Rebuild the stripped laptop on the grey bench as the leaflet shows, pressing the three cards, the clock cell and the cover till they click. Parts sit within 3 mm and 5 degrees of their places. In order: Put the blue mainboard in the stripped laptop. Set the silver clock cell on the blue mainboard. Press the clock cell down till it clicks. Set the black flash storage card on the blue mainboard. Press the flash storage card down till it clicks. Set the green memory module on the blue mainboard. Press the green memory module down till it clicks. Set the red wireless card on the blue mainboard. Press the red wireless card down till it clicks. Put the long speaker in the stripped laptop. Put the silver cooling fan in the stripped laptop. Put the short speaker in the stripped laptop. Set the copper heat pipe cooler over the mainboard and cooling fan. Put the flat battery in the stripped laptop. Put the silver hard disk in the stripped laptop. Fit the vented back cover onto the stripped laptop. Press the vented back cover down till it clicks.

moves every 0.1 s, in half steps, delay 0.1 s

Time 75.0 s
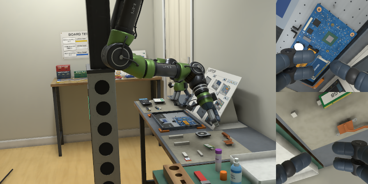C512 R577599553543590503512491599026t500478629i512521631m488521631e478523540 L558606664507600496576497565018t500519629i512483631m488483630e459524667

R494516513479454506500 L501482549503474484500
R494516513479454506500 L501482549503474484500
R492516513480454509500 L501482549505474485500
R493516515482454509500 L504482547505472485500
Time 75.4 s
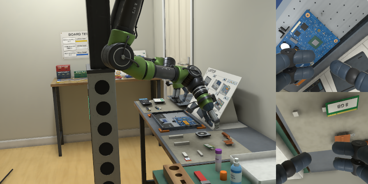C512 R576602555539592502488503599026t500478629i512521631m488521631e479523537 L558603672515599498565491575018t500519629i512483631m488483630e457523664

R493516515482452509500 L504482547505472485500
R493516515484452509500 L504482547502472486500
R493514515484452509500 L503482549502472486500
R493514515484454511500 L501482549502472486500
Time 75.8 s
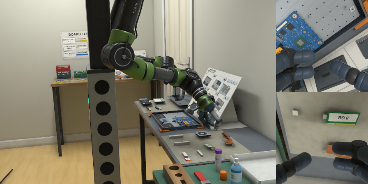C512 R575605558534594502463511592026t500478629i512521631m488521631e479523535 L559600679523597503552485584018t500519629i512483631m488483630e455522661

R493514515484454511500 L501482549505472485500
R493516515484452511500 L501482549505472485500
R493516515484452509500 L504482547505474485500
R493514515484452509500 L504482547502474486500
